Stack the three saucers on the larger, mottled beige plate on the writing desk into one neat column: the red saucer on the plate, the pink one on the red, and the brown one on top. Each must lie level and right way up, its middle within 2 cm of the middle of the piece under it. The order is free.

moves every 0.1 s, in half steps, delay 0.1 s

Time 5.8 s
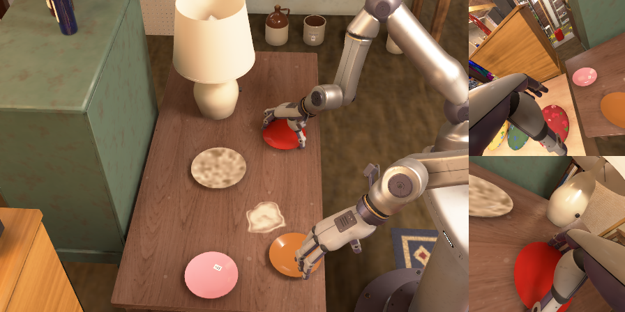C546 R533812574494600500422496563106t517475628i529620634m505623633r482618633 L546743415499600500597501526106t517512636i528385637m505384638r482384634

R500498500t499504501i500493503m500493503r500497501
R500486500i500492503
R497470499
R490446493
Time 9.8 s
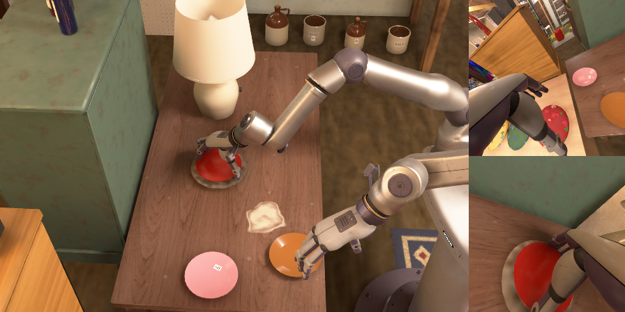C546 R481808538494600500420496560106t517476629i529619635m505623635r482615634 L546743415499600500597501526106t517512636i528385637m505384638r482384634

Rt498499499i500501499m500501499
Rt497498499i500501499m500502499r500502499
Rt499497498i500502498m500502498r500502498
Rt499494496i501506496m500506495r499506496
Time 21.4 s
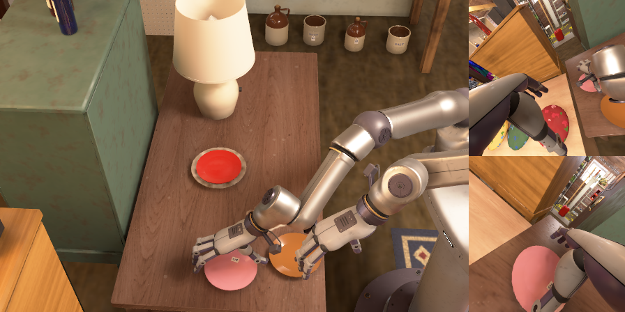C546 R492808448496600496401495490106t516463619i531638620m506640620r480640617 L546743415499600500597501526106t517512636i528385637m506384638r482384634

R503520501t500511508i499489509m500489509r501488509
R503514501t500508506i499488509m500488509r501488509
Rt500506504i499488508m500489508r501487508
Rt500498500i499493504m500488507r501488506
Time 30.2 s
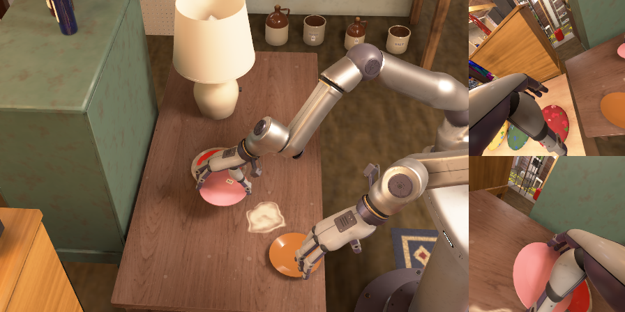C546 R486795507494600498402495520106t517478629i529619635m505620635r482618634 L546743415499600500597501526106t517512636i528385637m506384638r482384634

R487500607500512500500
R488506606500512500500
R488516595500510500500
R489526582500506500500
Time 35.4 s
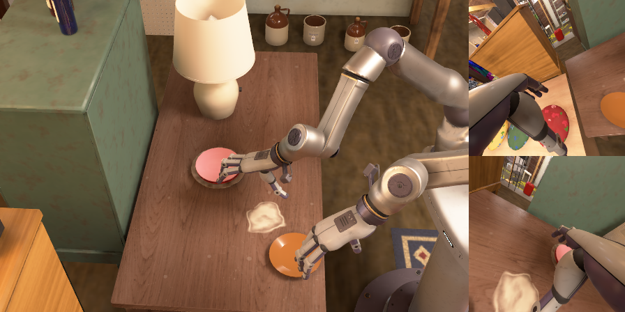C546 R509790496494600498405494532106t517459615i532644615m506646615r479646611 L546743415499600500597501526106t517512636i528385637m505384638r482384634

R557500413
R559502412
R557502413500502500500
R557506413
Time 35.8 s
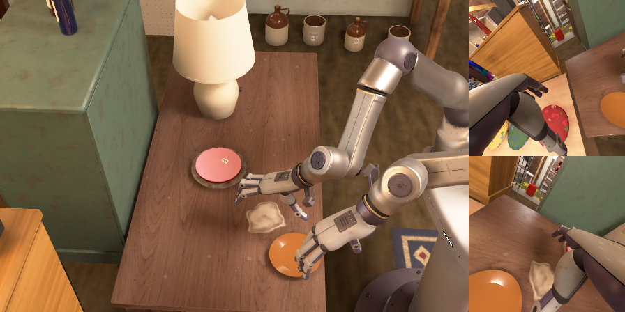C546 R521791477494600498406495532106t517459615i532644615m506646615r479646611 L546743415499600500597501526106t517512636i528385637m506384638r482384634

R554520416
R551536422
R536556444
R521566469
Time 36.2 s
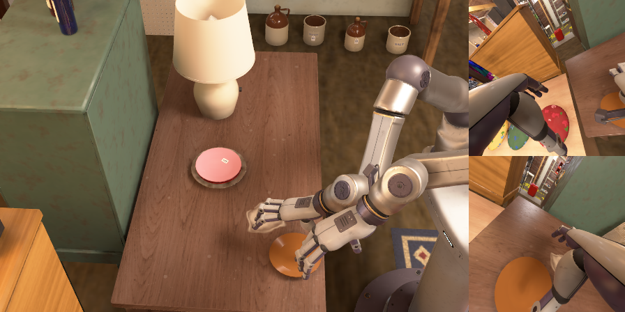C546 R533796460493600499406494533106t517459615i532644615m506646615r479646611 L546743415499600500597501526106t517512636i528385637m506384638r482384634

R509558485
R503540497
R500520500
hold
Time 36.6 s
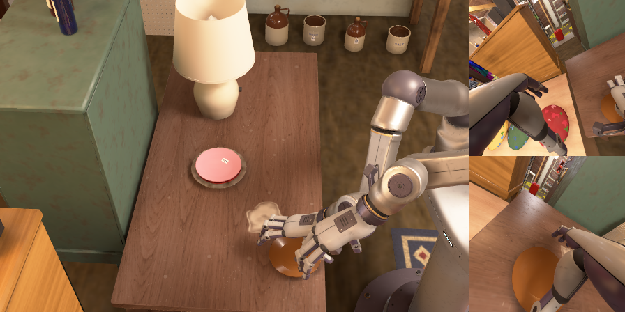C546 R534807457494600499406495533106t517459615i532644615m506646615r479646611 L546743415499600500597501526106t517512636i528385637m506384638r482384634

hold
R502510504i500499501m500499501r500498502
R502522505499500498500t499505504i499493506m500493506r501492507
R502526505t500509509i499488511m500488511r501487511
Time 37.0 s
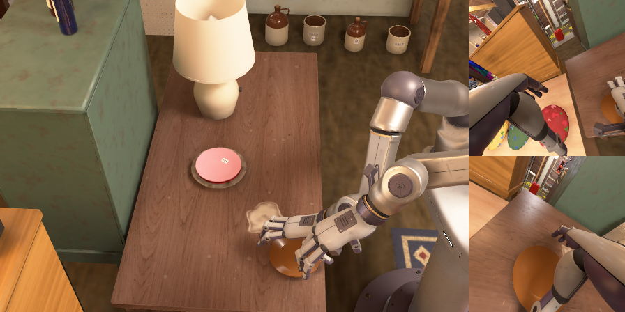C546 R535809458494600498406495533106t517459615i532644615m505645615r479645612 L546743415499600500597501526106t517512636i528385637m505384638r482384634

R501520502t500511510i499488511m500488511r501488511
R502512499t500511509i499489510m500489510r501488510
Rt500510507i499488509m500488509r501488509
R500500500t500504503i499487508m500488508r501487508
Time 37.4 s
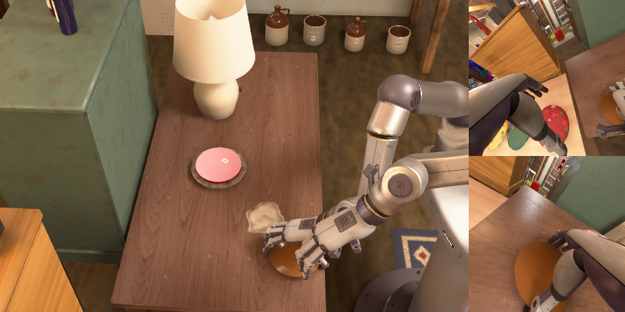C546 R535812458494600498406495533106t517470626i530630628m506631629r481630626 L546743415499600500597501526106t517512636i528385637m506384638r482384634

Rt500495496i499487508m500487508r501487507
Rt500495496i500498501m500500499r500496502
Rt500501499i500500499
Rt500506503i500498499m500502497
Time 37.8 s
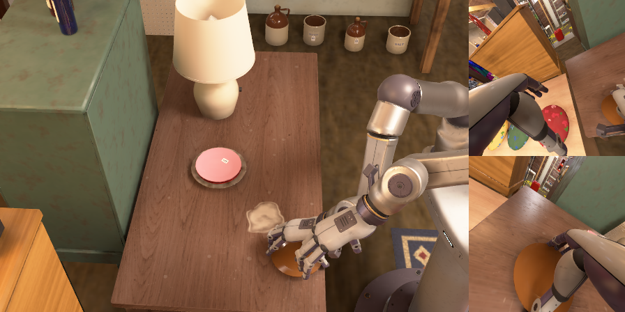C546 R535812458494600498406495533106t517468624i529620635m505620636r482617633 L546743415499600500597501526106t517512636i528385637m506384638r482384634

Rt500504502i500498499m500500499r500501500
Ri500497501m500497502r500500501
Rt499504502i500496502m500497502r500497502
Rt499505503i500495502m500497502
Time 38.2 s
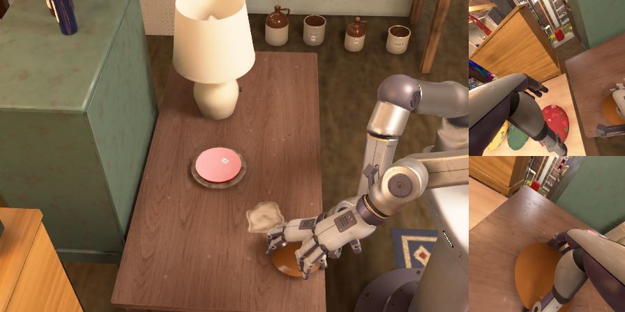C546 R535812458494600498406495533106t517473627i529620634m506623633r482619632 L546743415499600500597501526106t517512636i528385637m506384638r482384634

Rt499507503i500494502m500497501r500497501
Rt500507502i500492503m500495502r500497500
Rt500506502i499491504m500494502
Ri499490504
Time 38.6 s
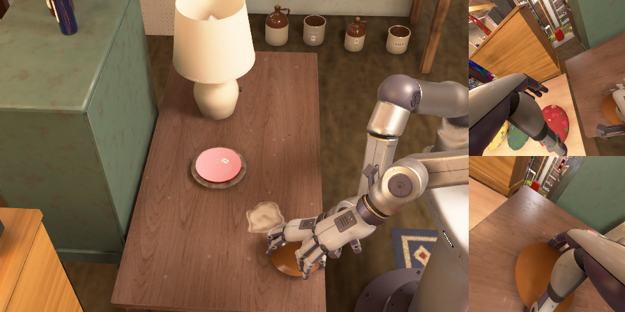C546 R535812458494600498406495533106t518478629i529621634m506622635r482616633 L546743415499600500597501526106t517512636i528385637m506384638r482384634

Rt498503501r500497501
R500502500
R500500500
R500492500
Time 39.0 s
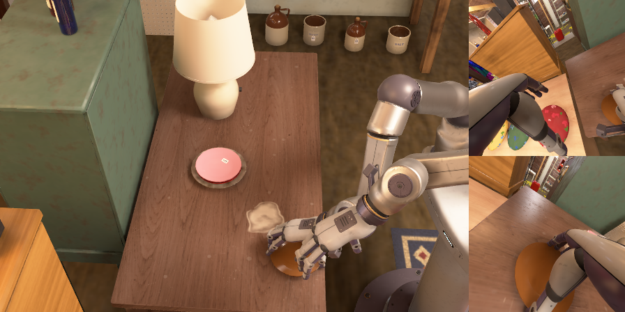C546 R535812458494600498406495533106t517477629i529620635m505621635r482615634 L546743415499600500597501526106t517512636i528385637m506384638r482384634

R500480500
R500468500
R495458504
R487446519
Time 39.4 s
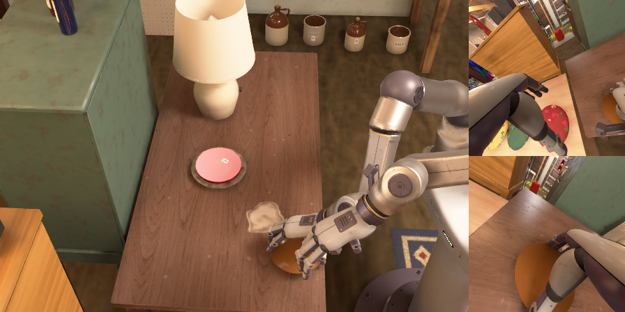C546 R535807458494600498406495533106t517477629i529620635m506621635r482615634 L546743415499600500597501526106t517512636i528385637m506384638r482384634

R473440538502500499500
R459450560
R449468576500498500500t498502500r500497501
R443484587
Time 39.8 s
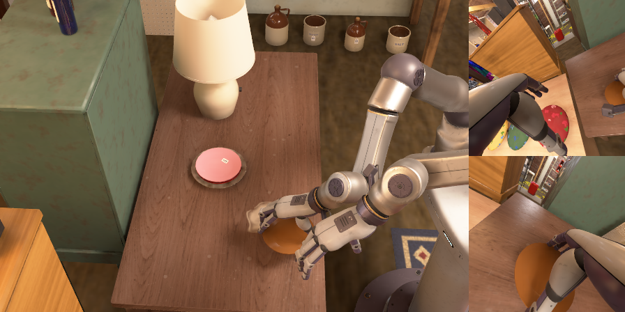C546 R528797468495600499406495533106t517477629i529620635m506621635r482615634 L546743415499600500597501526106t517512636i528385637m505384638r482384634

R441496588
R439500589
R441500588500498500500
R442498585
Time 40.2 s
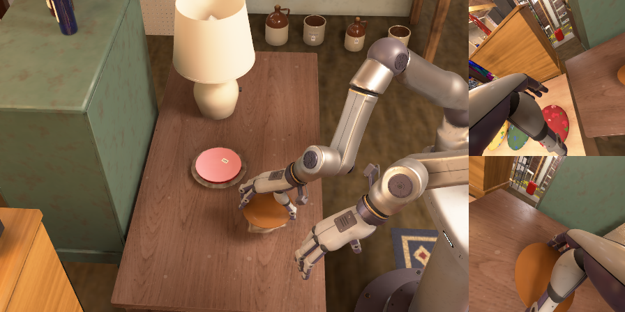C546 R515796487495600498405496532106t517477629i529620635m506621635r482615634 L546743415499600500597501526106t517512636i528385637m506384638r482384634

R441498588
R439498589
R439498589
R441500588500498500500
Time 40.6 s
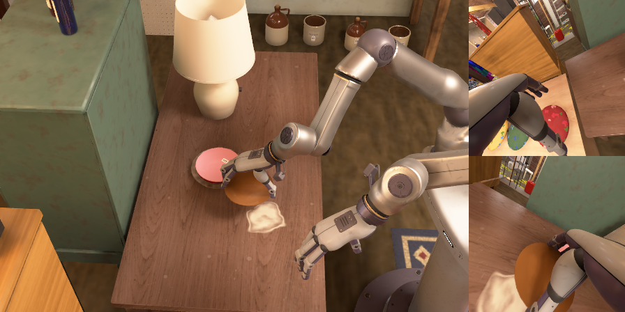C546 R502796506495600498405496531106t517477629i529620635m506621635r482615634 L546743415499600500597501526106t517512636i528385637m505384638r482384634

R441500588
R441500588
R442502585
R447510581503500501500
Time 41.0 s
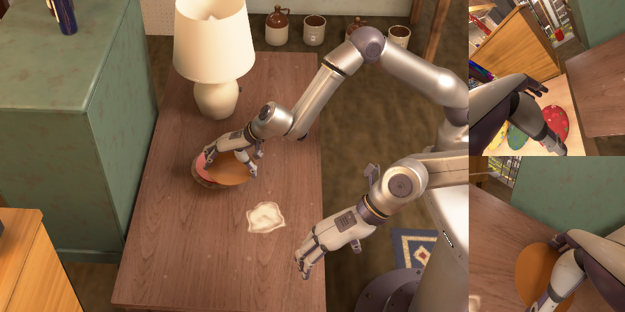C546 R489796525496600498405496530106t517477629i529620635m506621635r482615634 L546743415499600500597501526106t517512636i528385637m505384638r482384634

R454520569
R470528546
R487528519
R495518504
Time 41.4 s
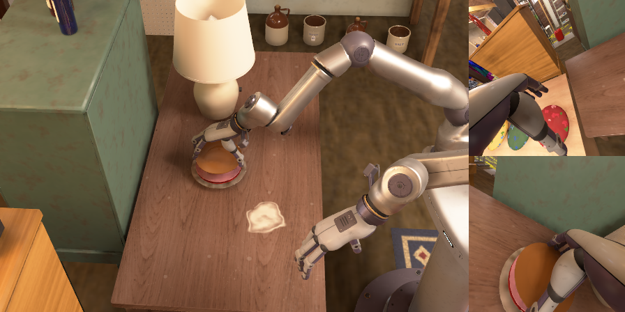C546 R481801538496600499405496530106t517477629i529620635m506621635r482615634 L546743415499600500597501526106t517512636i528385637m506384638r482384634

R498506501
hold
hold
hold
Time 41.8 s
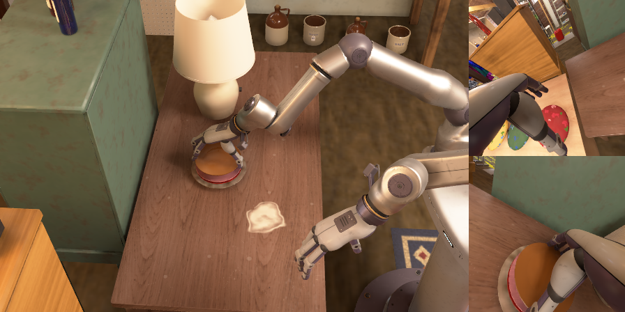C546 R480802538495600499405496530106t517477629i529620635m506621635r482615634 L546743415499600500597501526106t517512636i528385637m506384638r482384634

R500500500
R499504498498500501500
R500508496
R500510496498500501500
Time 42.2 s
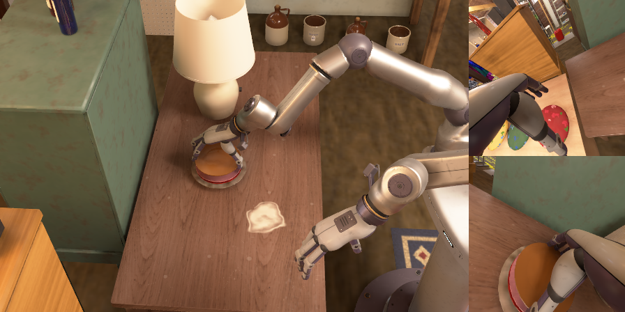C546 R480803538495600498405496530106t517477629i529620635m506621635r482615634 L546743415499600500597501526106t517512636i528385637m505384638r482384634

R500510496
R499510498
R500510500
R501510502
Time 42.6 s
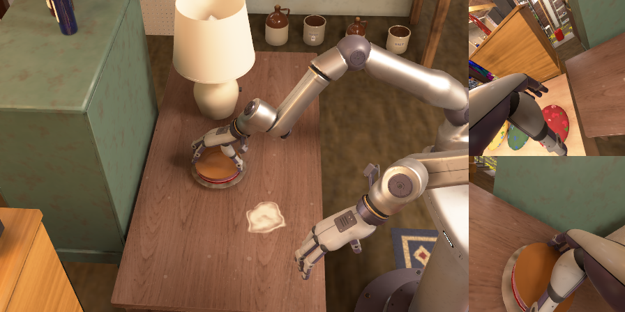C546 R480805537494600498405495530106t517477629i529620635m505621635r482615634 L546743415499600500597501526106t517512636i528385637m506384638r482384634

R500512500
R500510500i500490503m500494501
R500496500
Ri500490503r500496501
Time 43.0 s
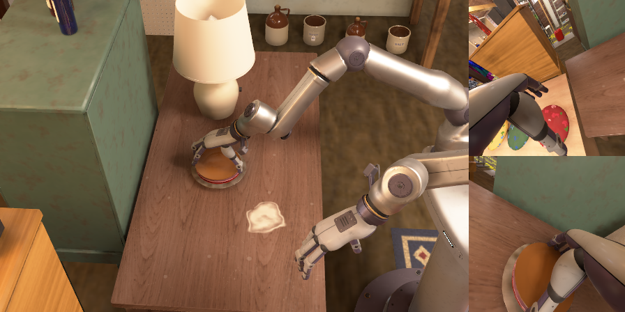C546 R480806537494600498405495530106t517477629i529619635m506621635r482616634 L546743415499600500597501526106t517512636i528385637m506384638r482384634

Ri500491503
Ri500491503
Ri500491503
Ri500490503
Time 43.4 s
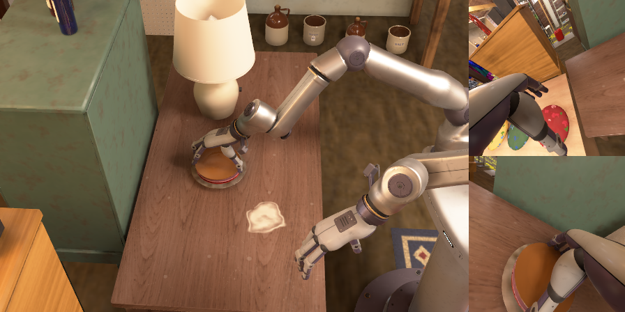C546 R480806537494600498405495530106t517477629i529620635m505621635r482615634 L546743415499600500597501526106t517512636i528385637m506384638r482384634

R500502500t498501501i500495502m500497501r500498501
Rt500501500i500499500m500499500r500499500
Rt498500499i500501499m500501499r500501500
Rt500499499i500502499m500502499r500502499
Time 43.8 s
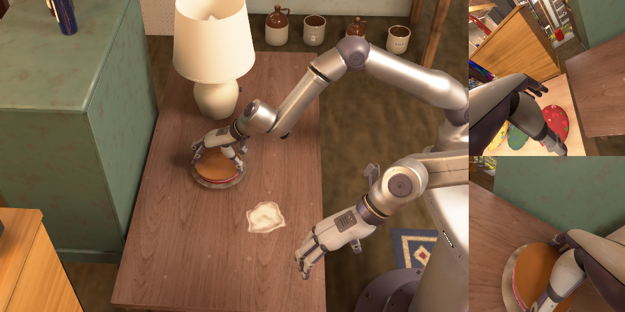C546 R480806537494600498405495530106t517477629i529621635m506622635r482616634 L546743415499600500597501526106t517512636i528385637m505384638r482384634

Rt499497499i500502499m500502499r500502499
Rt498497498i500502498m500502498r500503498
Rt499493496i501511492m500509493r499511493
R500498500t500489492i501512491m500512490r498520486
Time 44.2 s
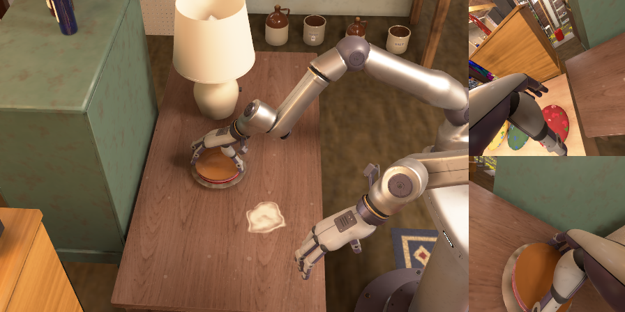C546 R480806537494600498405495530106t516474627i529623633m506624633r482619632 L546743415499600500597501526106t517512636i528385637m505384638r482384634

R500484500t502486489i502517486m500518485r498522483
R503464501t501491491i502514486m500511489r498514488
R513440501i501510490m500510491r499507493
R530424499r499505495
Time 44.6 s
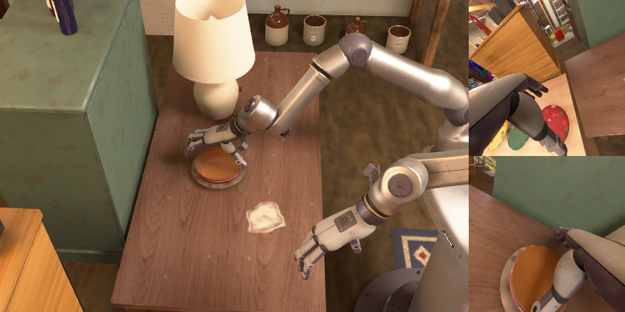C546 R481801537494600498405495530106t517460616i532642617m506642618r480641615 L546743415499600500597501526106t517512636i528385637m505384638r482384634

R549420502i500501499
R565424504m500501499
R571434503r500501499
R570446504
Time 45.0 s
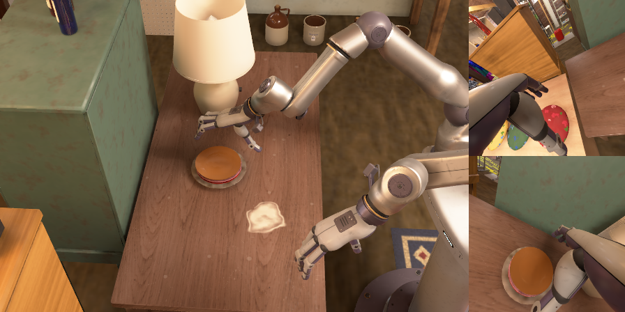C546 R492784537494600498405495530106t517459616i532645614m505646615r479646611 L546744415499600500597501526106t517512636i528385637m505384638r482384634

R554462504
R537476503
R518490501
R506496499
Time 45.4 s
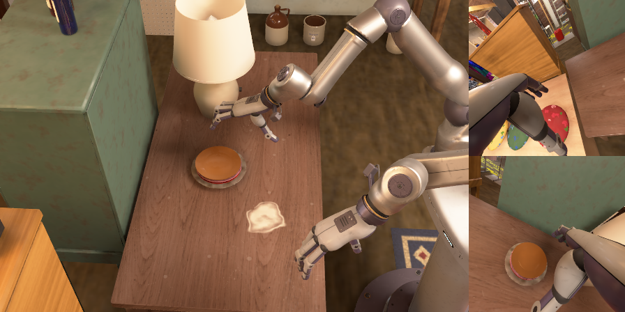C546 R502777538494600498405495530106t517459616i532644614m505646615r479646611 L546743415499600500597501526106t517512636i528385637m505384638r482384634

hold
R500500500
hold
hold
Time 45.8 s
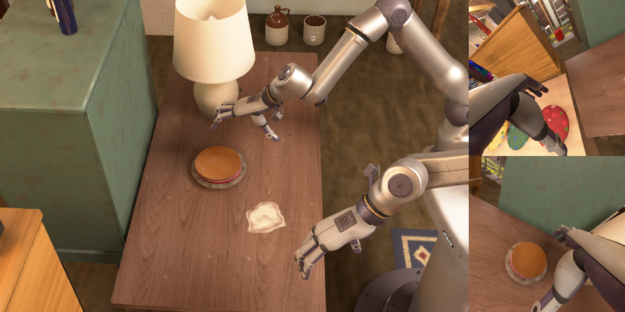C546 R503776538494600498405495530106t517459616i532644614m505646615r479646611 L546743415499600500597501526106t517512636i528385637m506384638r482384634

hold
hold
hold
hold
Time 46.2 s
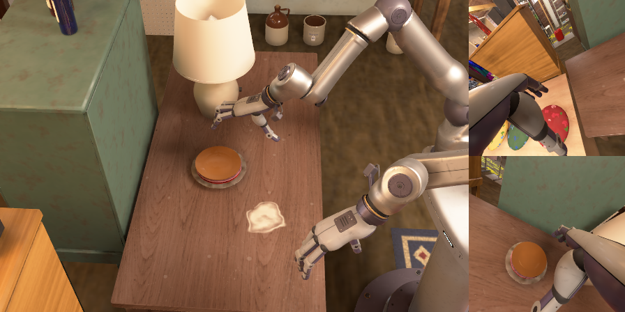C546 R503777538494600498405495530106t517459616i532644614m505646615r479646611 L546743415499600500597501526106t517512636i528385637m505384638r482384634

hold
hold
hold
hold
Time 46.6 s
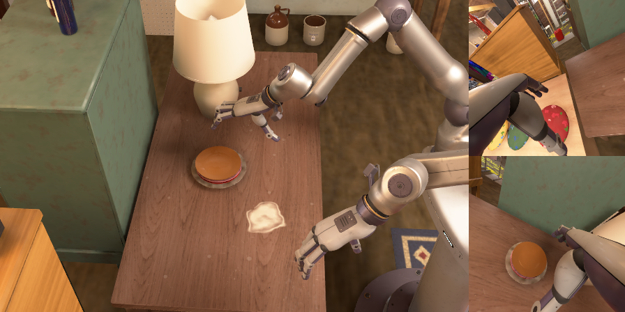C546 R503777538494600498405495530106t517459616i532644614m505646615r479646611 L546743415499600500597501526106t517512636i528385637m506384638r482384634

hold
hold
hold
hold
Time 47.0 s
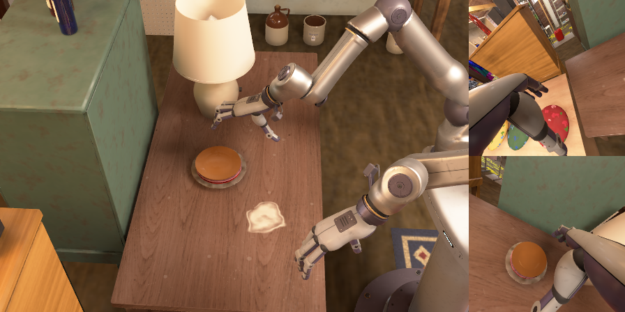C546 R503777538494600498405495530106t517459616i532644614m506646615r479646611 L546743415499600500597501526106t517512636i528385637m505384638r482384634

done
